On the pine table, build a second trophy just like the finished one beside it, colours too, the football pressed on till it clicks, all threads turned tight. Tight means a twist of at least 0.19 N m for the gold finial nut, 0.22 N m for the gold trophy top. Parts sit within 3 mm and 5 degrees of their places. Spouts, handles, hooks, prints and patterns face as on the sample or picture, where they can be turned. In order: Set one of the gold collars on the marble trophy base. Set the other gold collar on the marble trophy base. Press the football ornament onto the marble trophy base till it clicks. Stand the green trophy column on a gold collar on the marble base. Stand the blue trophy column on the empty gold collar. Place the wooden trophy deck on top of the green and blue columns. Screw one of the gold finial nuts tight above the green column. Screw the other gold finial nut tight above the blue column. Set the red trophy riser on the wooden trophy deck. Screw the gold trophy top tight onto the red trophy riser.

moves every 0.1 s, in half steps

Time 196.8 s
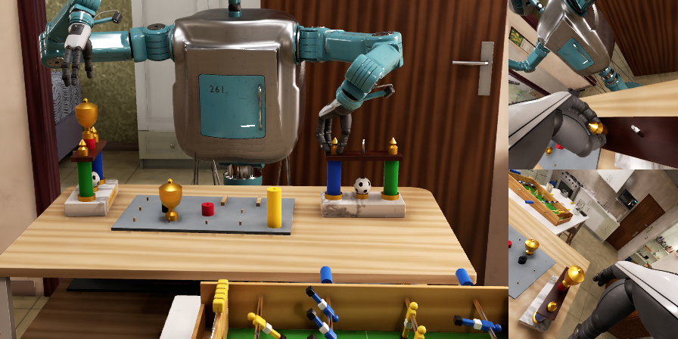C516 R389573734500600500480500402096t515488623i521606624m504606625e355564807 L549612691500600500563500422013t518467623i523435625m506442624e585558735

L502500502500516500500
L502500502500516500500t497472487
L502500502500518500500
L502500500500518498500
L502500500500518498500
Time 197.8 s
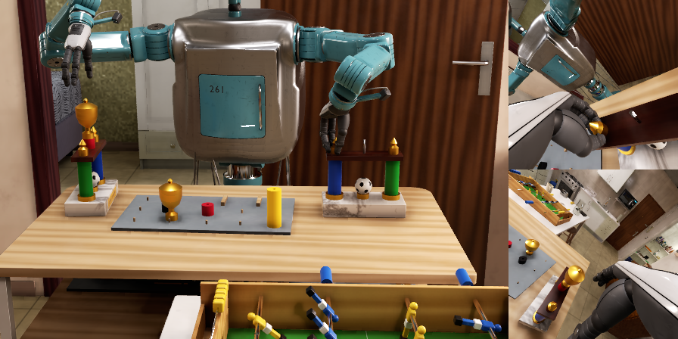C516 R389573734500600500480500402096t515488623i521606624m504606625e355564807 L549611692500600501538501408013t516466623i524435625m507442625e579559732

L502500500500518498500
L502500500500518500500e489492496
L502500500500518500500
L502500500500496500500t505479491i496521493m499510495
Lt511478490i497517495
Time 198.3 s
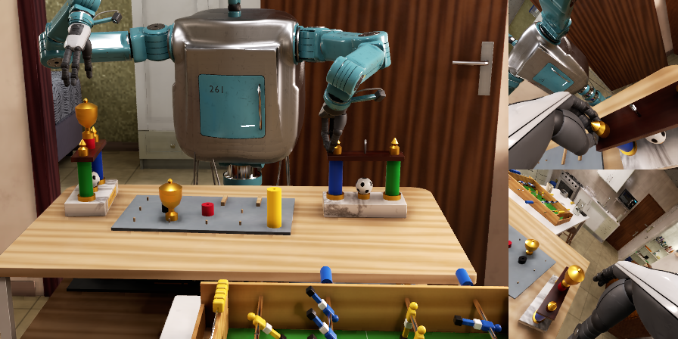C516 R388573734500600500480500402096t515488623i521606624m504606625e355564807 L548612692500600501528501404000t508457620i524438624m506448622e577558731

Li497516495
Lt511476489i497516494m498512494
Li497517494
Lt509476489m497513494
Lt509476488i497516494m496514493
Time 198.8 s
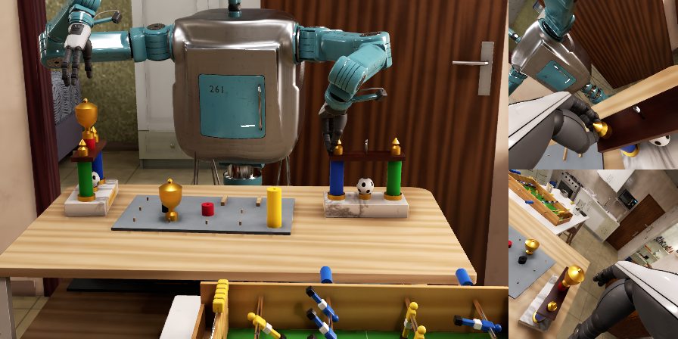C516 R388573734500600500480500402096t515488623i521606624m504606625e355564807 L548611692500600501531501405000t510455621i525442624m509447624e577558731

L502500500500500500500t508476488i496515494
Lm496516492
Li497513495m497517492
Lm499518491
Lm499518490
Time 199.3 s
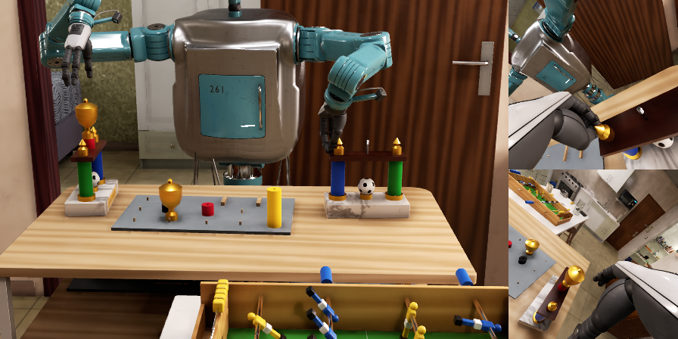C516 R389573734500600500480500402096t515488623i521606624m504606625e355564807 L548611692500600501530501405000t513450619i523447623m506446626e577558731

Lt506481490
Lt505488493i498506497m500512493
Lt504506501i500495501m500498498
L502502498t503522504i502486502m499486500
Lt503526504i502485502m499485501
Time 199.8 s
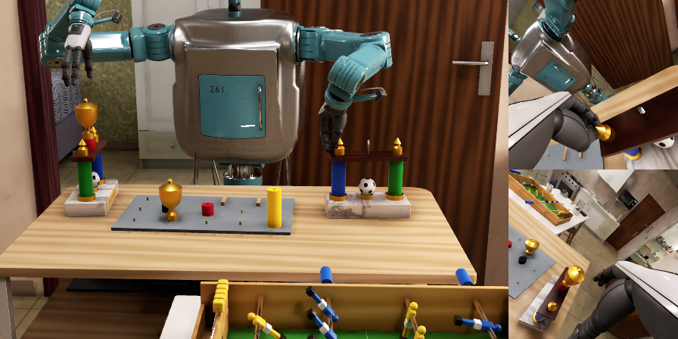C516 R389573734500600500480500402096t515488623i521606624m504606625e355564807 L548611692500600501530501405000t514453619i523442624m506442625e577558731

Lt503529505
Lt504524503
Lt504514502m500499500
Lt501504501i499500500
Lt499496501m501501499
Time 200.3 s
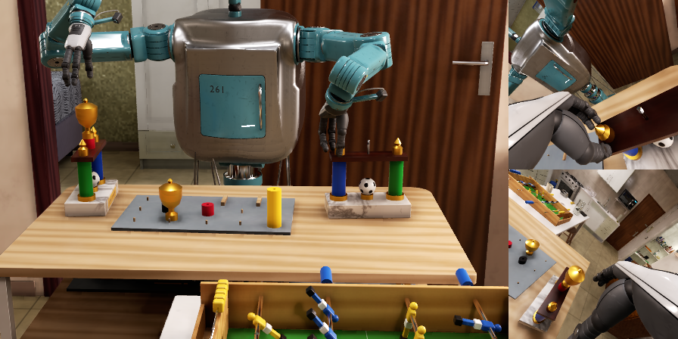C516 R389573734500600500480500402096t515488623i521606624m504606625e355564807 L548611692500600501531501405039t517485625i524431625m506431626e577558731

Lt499492500
Lt498491500
Lt499492500
Lt499493499
L506502499500494500500t499496499m500501500
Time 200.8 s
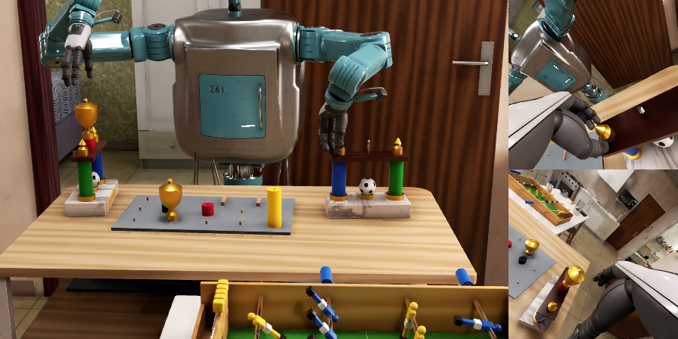C516 R389573734500600500480500402096t515488623i521606624m504606625e355564807 L548611692500600501531501405030t515476625i524432625m507432625e577558731

L523502493500480500500t500493498i500502499m500503499
L531502490498456498500t502489497i500505499m499505498
L523502493498422498500t503486497i499507499m499506498
L508502498500398500500t503487497e581500547
L502500502500388502500t502494499i500503500m500502500e593496563
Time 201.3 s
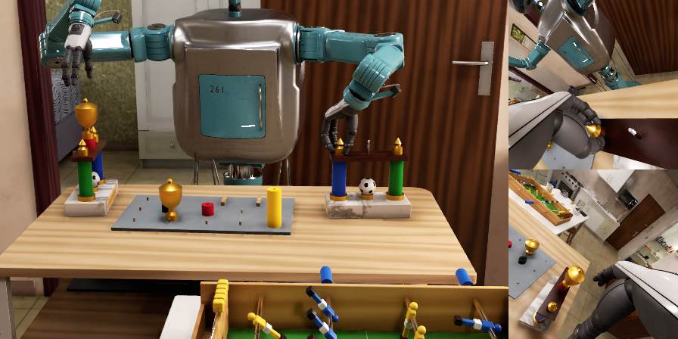C516 R389573734500600500480500402096t515488623i521606624m504606625e355564807 L553612690501600499573499432017t512468623i523436625m506436624e588559737

L502500500500386502500t504500500i500499500m500500501
L502500500500384502500t506501501m500499501
L500502498498386500500t503502500i500498500
L500502498498390500500t500502501e563494577
L500500500498400502500t499497499i500502500m500502499
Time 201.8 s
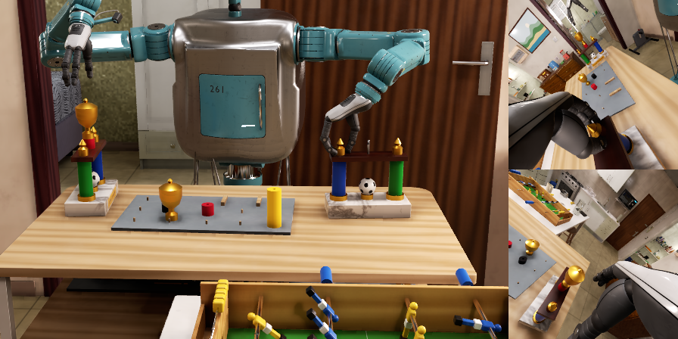C516 R389573734500600500480500402096t515488623i521606624m504606625e355564807 L553612690502600500596498527021t516471624i524435625m506435625e608558756

L500500500499426504500t500489497i499505499m500505498
L500500500500452502500t502481494i498510498m500509497
L500500500500476500500t503478493i498511497m500509497
Li498511497
Lt505479493i498511497m500508497
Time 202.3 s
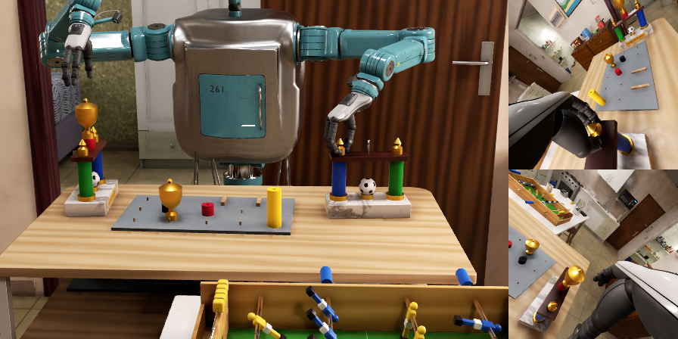C516 R389573734500600500480500402096t515488623i521606624m504606625e355564807 L553612690500600500579500562015t513467623i524436625m506439624e613558763

hold
hold
L500500498500508500500t506472488i498515495m499512495
L498500498500518500500t506470487i498516494m499513494
L498500500500530500500t506469486i498518494m499514494
L498500500500540500500t506468486
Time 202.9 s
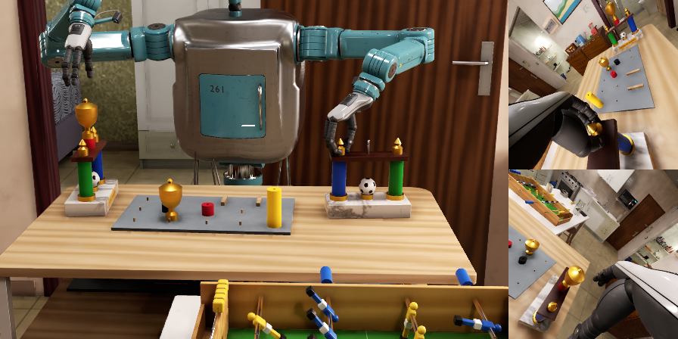C516 R389573734500600500480500402096t515488623i521606624m504606625e355564807 L553612690500600500586500552014t515467624i524437625m506440624e612558761

L498500500500548500500
L496502503502550500500
L497502505502550500500t501468485m500510495e477498468
L497502505502550500500
L497502505502550498500t498469486i496520493
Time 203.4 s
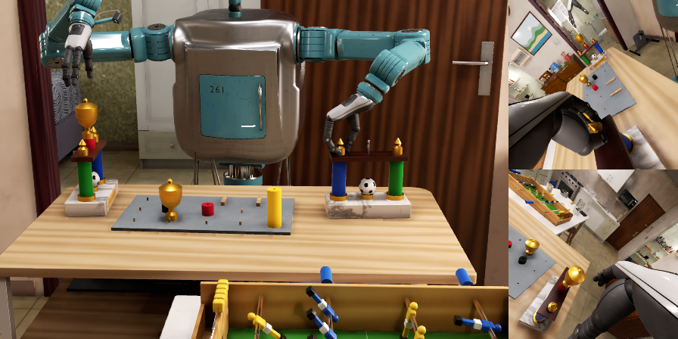C516 R389573734500600500480500402096t515488623i521606624m504606625e355564807 L553611689499600500599501512012t522466624i525436626m505443623e607558754

L497502507502550498500
L497502507502550500500t494470486i496520492m501507496
L497502507502552500500e464496465
L500500502500494500500t490470486m501505497
Lt487471486
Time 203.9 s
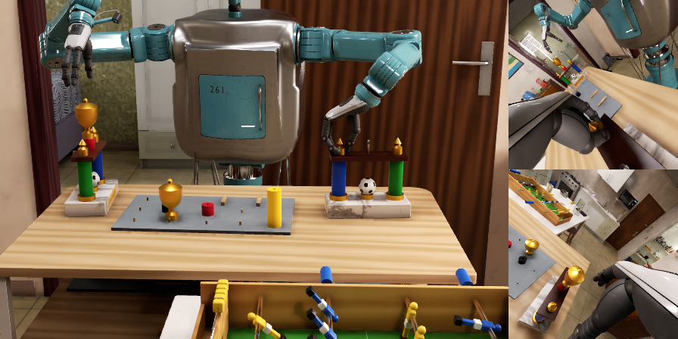C516 R388573734500600500480500402096t515488623i521606624m504606625e355564807 L553611689499600500599501483010t526466623i525436625m505446622e601558747

hold
hold
Lt487471486
Lt491476490i496517495m500505498
Lt495491497i498507498m500502499
Lt500501500i500500499m500499500
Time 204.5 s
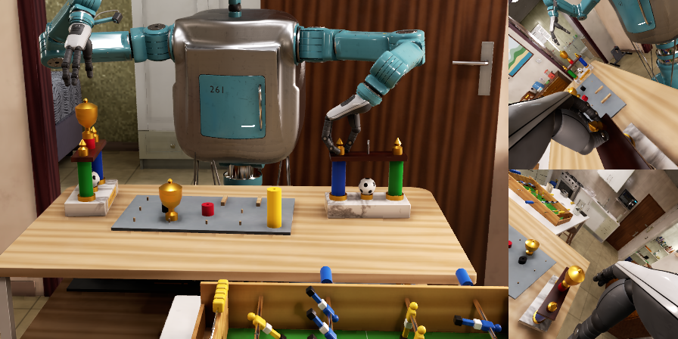C516 R389573734500600500480500402096t515488623i521606624m504606625e355564807 L553611690499600499599501490011t525466623i526434626m505444623e603558749

Li500499500
Lt500502500i500499500m500498500
Lt499502500i500498500m500497500
Lt498506500i500496500m500493501
Lt494507500i499496499m501490501
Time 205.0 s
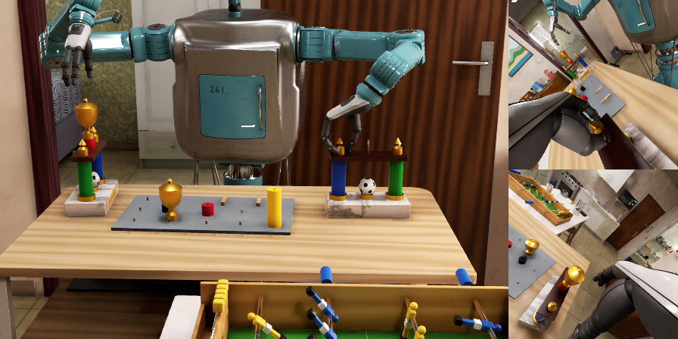C516 R389573734500600500480500402096t515488623i521606624m504606625e355564807 L553611690499600500599501489019t525470624i526431626m505440623e603558749

Lt493505501i498499500m501490502
Lt493502501i498502500m501495502
L500498498t496504501i499500500m501495501
L500486500t497504500i500498500m500496500
L500468500t498502500i500499500m500499500
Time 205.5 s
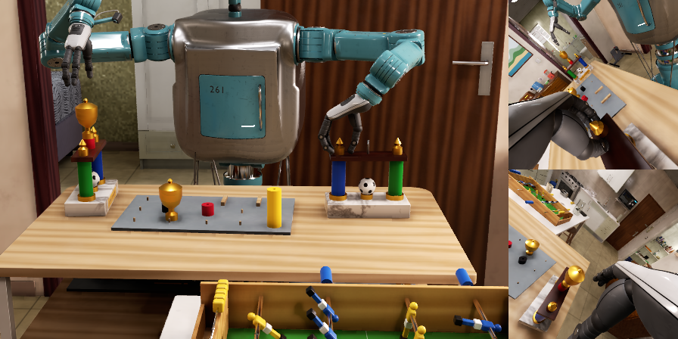C516 R389573734500600500480500402096t515488623i521606624m504606625e355564807 L553610689499600500599501489033t516477625i524429625m506429625e602558749

L496442501t499506500i500495500m500495500
L487424499500498500500t500506500i500494500m500494500
L456432497500490500500t500505500
L421452494500480500500
L394480493500466498500
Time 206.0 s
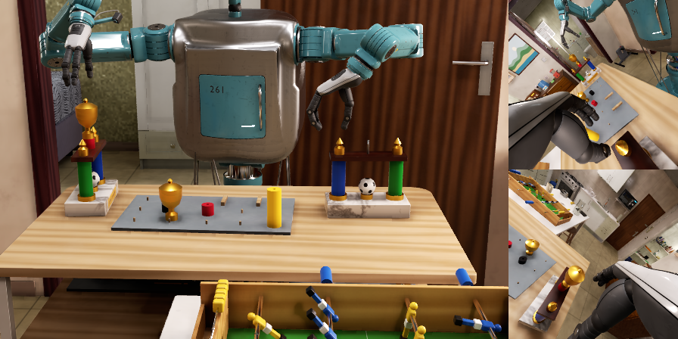C516 R389573734500600500480500402096t515488623i521606624m504606625e355564807 L544595689500600500600500496046t515483625i524423625m506423625e600553747

L380500494500454500500e475484479
L376520495500448500500e471482477
L376530493500444500500e459474472
L378538493500444500500
L380544494498444502500
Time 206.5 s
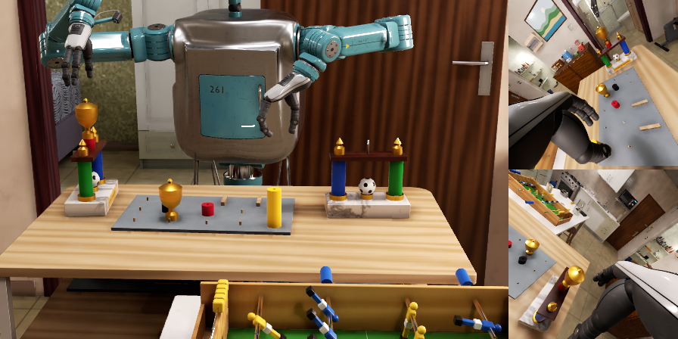C516 R389573734500600500480500402096t515488623i521606624m504606625e355564807 L513600687502600500591498541046t515483625i524423625m506423625e590547740

L385554495498444502500
L389560494498444500500
L392568494498444500500
L396576493498446500500e377514460
L409586494498450500500e385534469
